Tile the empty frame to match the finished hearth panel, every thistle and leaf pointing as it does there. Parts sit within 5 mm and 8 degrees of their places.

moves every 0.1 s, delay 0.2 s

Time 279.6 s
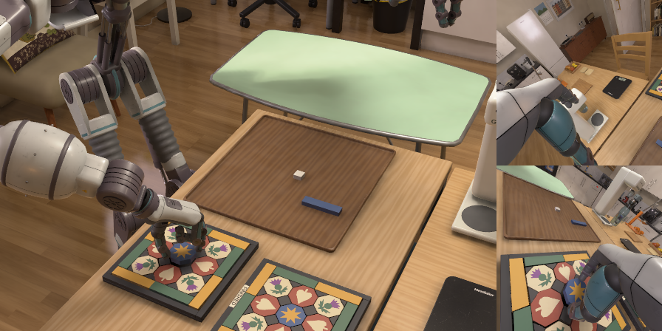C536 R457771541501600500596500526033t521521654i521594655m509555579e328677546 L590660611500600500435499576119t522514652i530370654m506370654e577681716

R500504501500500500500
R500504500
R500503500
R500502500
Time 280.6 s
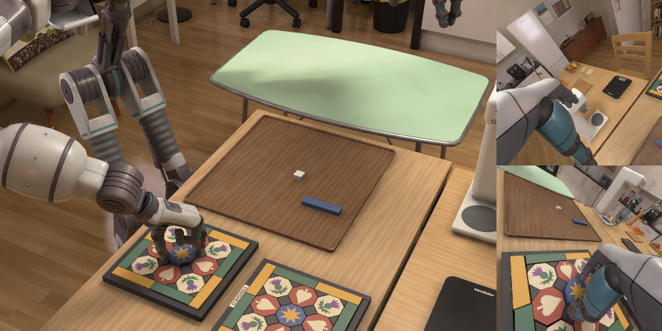C536 R456773541501600500596499527033t521521654i521594655m509555579e328678546 L590660611500600500435499576119t522514652i530370654m506370654e577681716

hold
Rt500499500i500501500
Rt500497500i500503500m500499504
Rt500496500i500505500m500500507
Rm500499509
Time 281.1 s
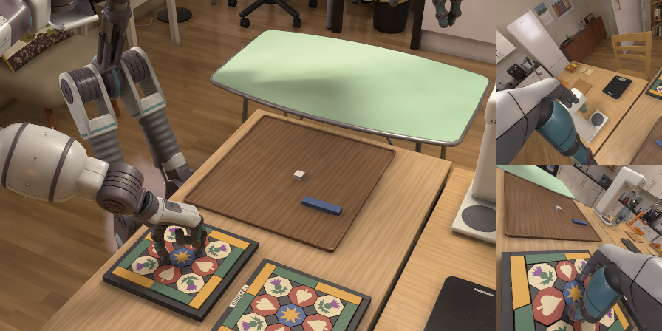C536 R456773541501600500596499527036t521519654i521596655m509555579e328678546 L590660611500600500435499576119t522514652i530370654m506370654e577681716

Rm500500508
Rm500500506
hold
hold
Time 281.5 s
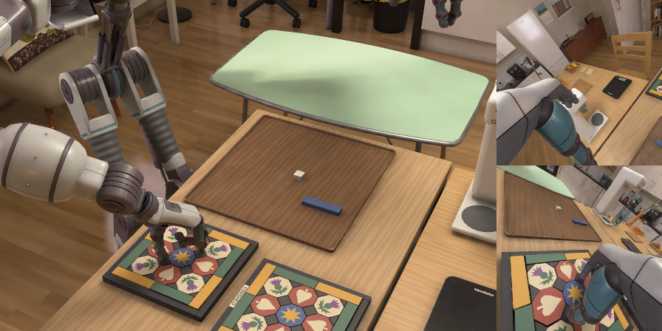C536 R456773541501600500596499527041t521515654i521600655m509554590e328678546 L590660611500600500435499576119t522514652i530370654m506370654e577681716

R500497500t500497500i500503500m500500501
R501492501e500494499
R503483503
R506475506
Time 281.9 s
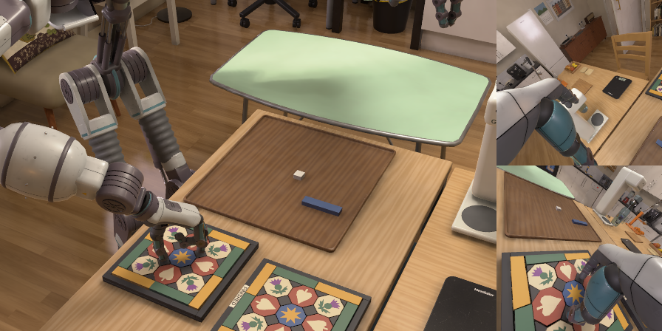C536 R456772541501600500596499527043t521514654i521602655m509554592e327678546 L590660611500600500435499576119t522514652i530370654m506370654e577681716

R511468512
R516463518
R522461525e510490494
R526461529e517488491
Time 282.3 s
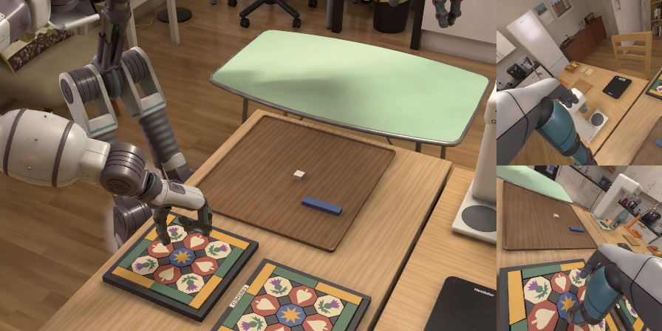C536 R460761545501600500596499527045t521513654i521603655m509554593e327674546 L590660611500600500435499576119t522514652i530370654m506370654e577681716

R529465533
R531470535
R530476534
R527483530
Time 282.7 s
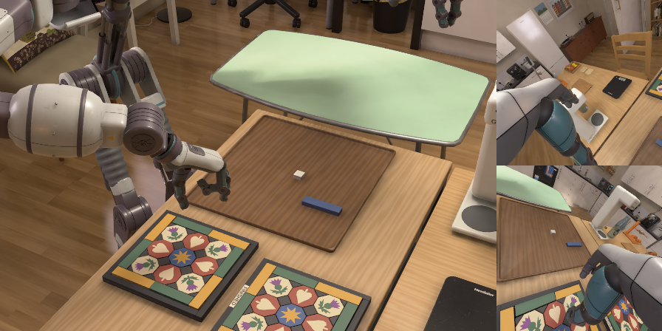C536 R471745558501600500596499527045t521513654i521603655m509554593e334670543 L590660611500600500435499576119t522514652i530370654m506370654e577681716

R521490524
R515494518e517498495
R507497509
R502499503
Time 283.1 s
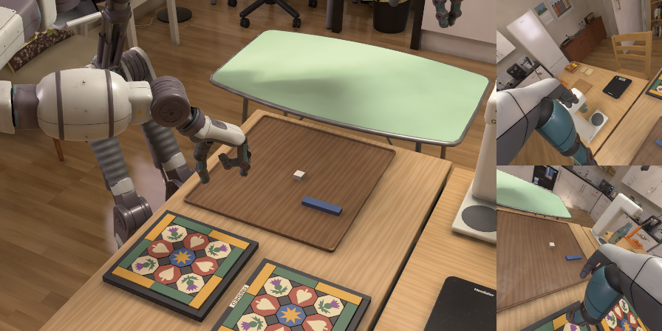C536 R481739570501600500596500527045t521513654i521603655m509554593e345670539 L591660611500600500435499576119t522514652i530370654m506370654e577681716

hold
hold
hold
hold
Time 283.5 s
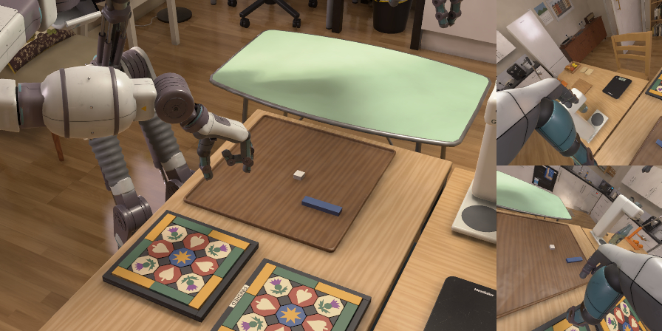C536 R482738571501600500596499527045t521513654i521603655m509554593e348669538 L590660611500600500435499576119t522514652i530370654m506370654e577681716

hold
hold
hold
hold
